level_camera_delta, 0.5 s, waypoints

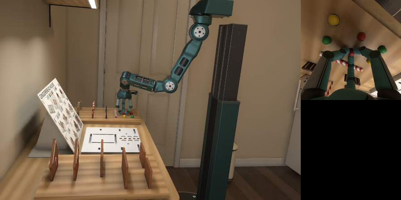R -138 477 1675, 0 100 0, 16 0 -99, 13, tips 0 -13 153, 14 8 152, -13 8 153. Base. Camera 513, 2 22 97, 100 -7 0

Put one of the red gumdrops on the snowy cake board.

R499482492500497500487t500504498i497498499m504498498 B500500500
